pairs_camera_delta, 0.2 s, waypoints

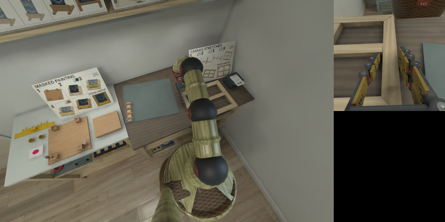R 166 -79 1040, 32 94 15, -92 34 -18, 44. Base. Camera 912, 0 -47 -88

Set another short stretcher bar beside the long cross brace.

position x=-5 y=-17 z=-34 rotation rx=+0.4 ry=-0.2 rz=+0.7 grip=+1 | base forward=+0 left=+0 turn_left=+0.0
